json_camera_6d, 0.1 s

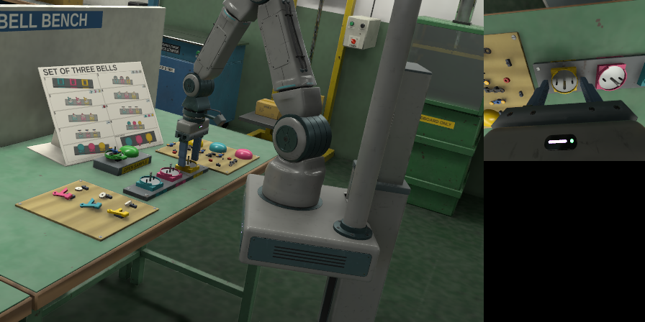R -156 -5 1665, -16 93 33, -43 23 -87, 63. Base. Camera 595, 15 -93 -32
{"arm": {"position": [-0.156, -0.005, 1.665], "rotation": [0.887, 0.278, -0.367, -0.433, 0.231, -0.871], "gripper": 0.063}, "base": [0.000, 0.000, 0.000]}

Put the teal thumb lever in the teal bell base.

{"arm": {"position": [-0.153, -0.034, 1.651], "rotation": [0.888, 0.278, -0.367, -0.433, 0.231, -0.871], "gripper": 0.025}, "base": [0.000, 0.000, 0.000]}
